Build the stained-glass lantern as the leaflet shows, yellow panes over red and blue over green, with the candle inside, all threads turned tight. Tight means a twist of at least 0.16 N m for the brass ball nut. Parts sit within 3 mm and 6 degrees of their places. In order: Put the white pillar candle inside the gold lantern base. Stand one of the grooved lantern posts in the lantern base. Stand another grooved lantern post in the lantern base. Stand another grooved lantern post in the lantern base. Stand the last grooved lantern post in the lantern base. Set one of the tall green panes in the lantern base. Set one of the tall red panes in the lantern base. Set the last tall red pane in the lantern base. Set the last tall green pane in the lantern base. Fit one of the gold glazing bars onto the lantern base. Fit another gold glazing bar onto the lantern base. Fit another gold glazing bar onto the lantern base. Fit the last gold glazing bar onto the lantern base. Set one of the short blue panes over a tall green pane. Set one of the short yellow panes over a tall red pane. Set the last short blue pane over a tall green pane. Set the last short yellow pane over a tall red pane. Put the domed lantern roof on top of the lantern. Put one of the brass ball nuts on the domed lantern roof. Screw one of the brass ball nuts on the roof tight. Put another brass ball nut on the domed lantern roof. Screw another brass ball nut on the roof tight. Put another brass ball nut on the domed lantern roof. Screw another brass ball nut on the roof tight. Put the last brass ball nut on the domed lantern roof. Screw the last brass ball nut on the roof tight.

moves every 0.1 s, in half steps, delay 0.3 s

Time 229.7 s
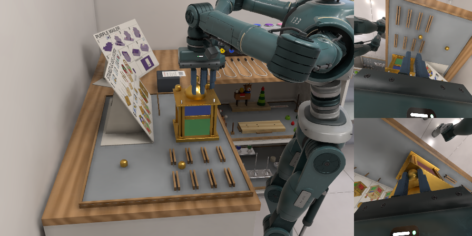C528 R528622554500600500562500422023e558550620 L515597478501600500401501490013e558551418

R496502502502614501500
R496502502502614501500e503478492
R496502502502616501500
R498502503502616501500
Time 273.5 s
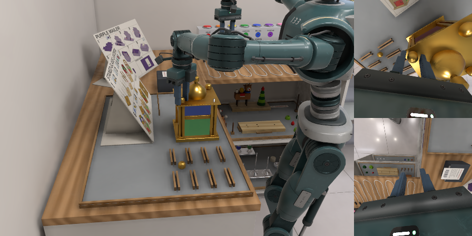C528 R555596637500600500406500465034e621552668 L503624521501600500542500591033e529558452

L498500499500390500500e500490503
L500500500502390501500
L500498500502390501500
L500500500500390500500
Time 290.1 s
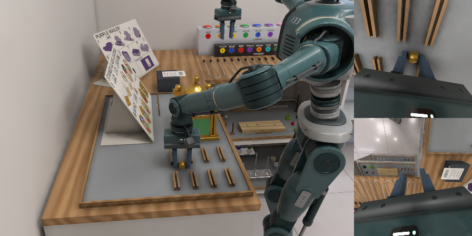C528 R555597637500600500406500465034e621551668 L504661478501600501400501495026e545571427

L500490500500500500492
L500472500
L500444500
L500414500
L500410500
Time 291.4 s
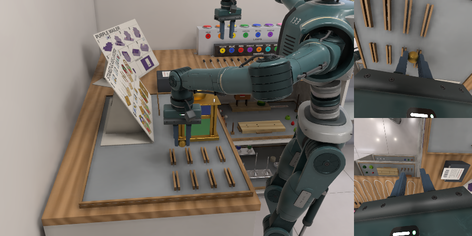C528 R555597637500600500406500465034e621552668 L504640478501600501400501496024e550564423

L536460561500432500500
L545452576500416500500
L549448584500408500500e468474534
L552446586501404498500e465468541
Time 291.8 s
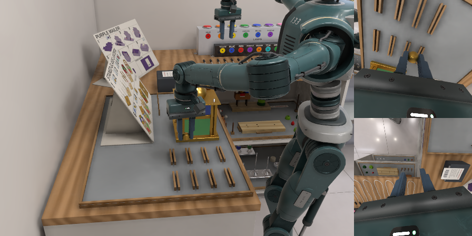C528 R555597637500600500406500465034e621552668 L508636484501600501405501470024e549563424

L552446586501402498500e463468547
L552446586501400498500e462466554
L550446582498402499500e462464562
L546452577498410499500e466464563
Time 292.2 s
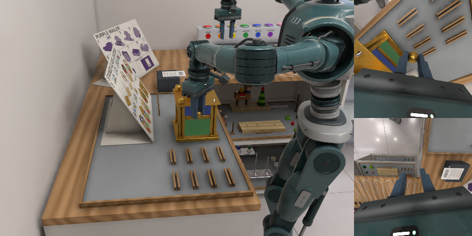C528 R555597637500600500406500465034e621551668 L519624504501600501451501413024e541557433

L541464568501422498500e474466559
L529490548501444498500
L518516529501464498500
L509532515500482500500
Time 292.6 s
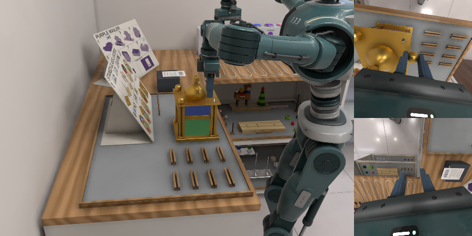C528 R555597637500600500406500465034e621552668 L529614520501600500514500401024e534549446

L503532505500494500500
L500520500
hold
hold
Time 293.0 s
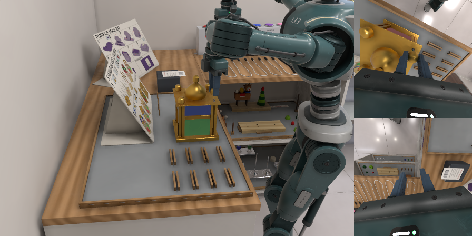C528 R555597637500600500406500465034e621552668 L532618524501600500530499405024e531549450

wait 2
L500502500
L502504501
L502506501
L500508500
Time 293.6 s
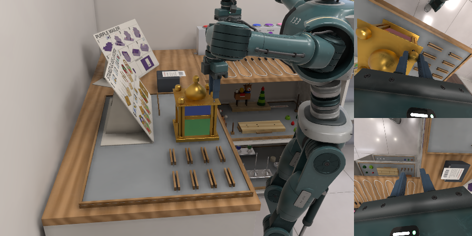C528 R555597637500600500406500465034e621552668 L532619524501600500530500405024e531551450

L500510500
L500510500
L500510500
L500510500
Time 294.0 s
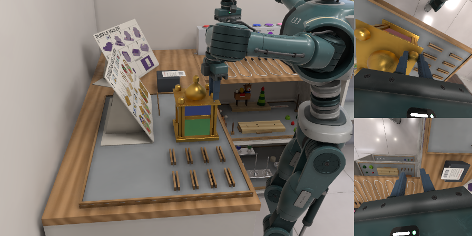C528 R555597637500600500406500465034e621552668 L532621524501600500530499405024e531552451

L500506500
L500502500
hold
hold
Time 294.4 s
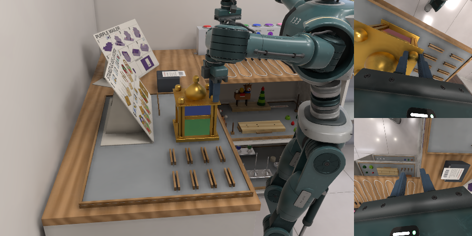C528 R555597637500600500406500465034e621552668 L532623524501600500530500405024e531553451

L499500502500544500500
L500500503502588501500
L500500503502606501500e500502500
L500500503500608500500
L500502503500610500500
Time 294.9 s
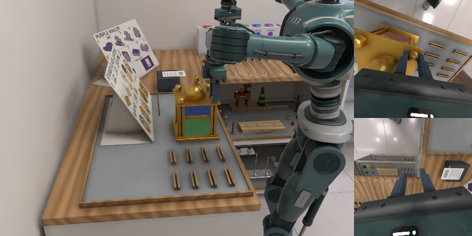C528 R555597637500600500406500465034e621552668 L532623524501600500509500400024e530553451

L500502503502610501500
L500502503502610501500e500502500
L500502503500610500500
L500502503500608500500
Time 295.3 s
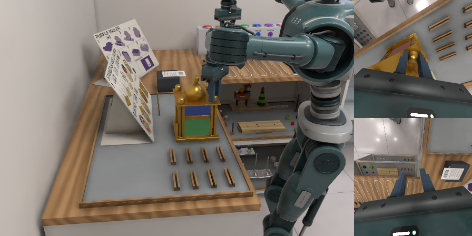C528 R555597637500600500406500465034e621552668 L532623524501600500428501430024e530554451

L500502503500608500500
L500502503500610500500
L502502501502606501500e501502498
L502502501503580500500
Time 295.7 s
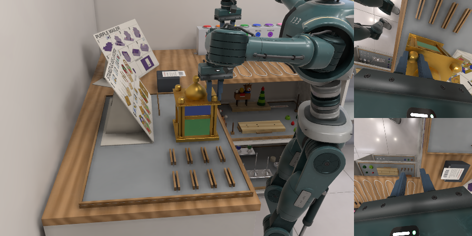C528 R555597637500600500406500465034e621551668 L532623524501600500400501492024e530555451

L502502501501552498500
L500502503500538500500
L500502503500536500500
L502502501500536500500
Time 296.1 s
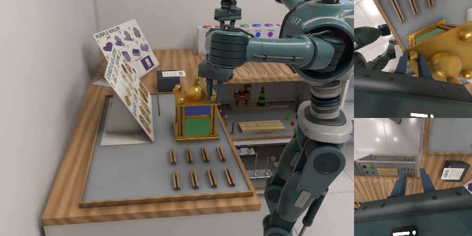C528 R555597637500600500406500465034e621552668 L532623524501600500419501558024e530556450

L502502501500542500500
L502502501500566500500
L502502501500592500500e500500497
L502502501500606500500
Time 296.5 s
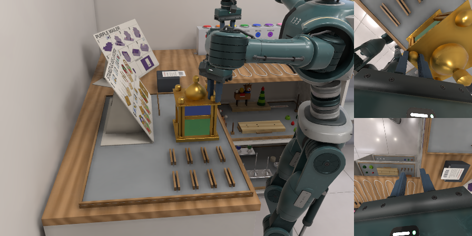C528 R555597637500600500406500465034e621552668 L532623524501600500435501576024e530556451

L502502501500610500500
L502502501500610500500
L502502501500608500500e500500500
L500502500500608500500
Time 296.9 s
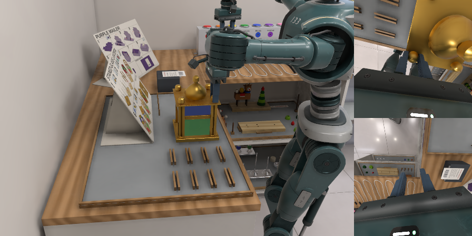C528 R555597637500600500406500465034e621551668 L532623524501600500506500600024e530557450

L500502500500610500500
L500502500500610500500
L500502500500602500500
L500502500500566500500
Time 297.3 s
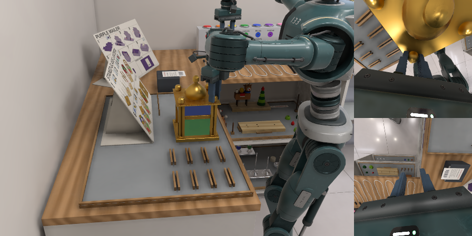C528 R555597637500600500406500465034e621552668 L532623524501600500575499566024e530558450

hold
hold
hold
L502502501500454500510e500492500
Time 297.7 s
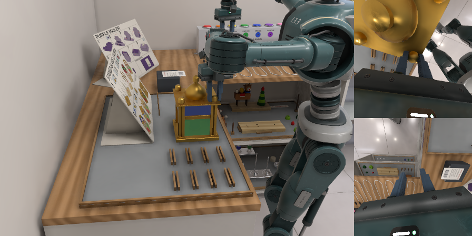C528 R555597637500600500406500465034e621552668 L532623524501600500597499522024e530559450

L500502503500410500509
L499502502500390500500
L499500502500388500500e500496500
L500500500500388500500
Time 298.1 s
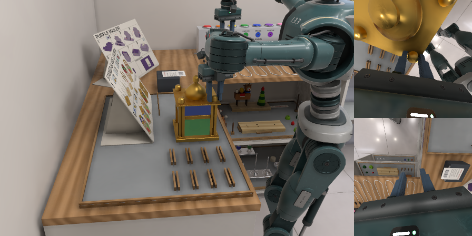C528 R555596637500600500406500465034e621552668 L532624524501600500591499543032e530558450

L500500500500388500500
L500500500500390500500e500496500
L500500500500390500500
L500500500500390500500e500492503
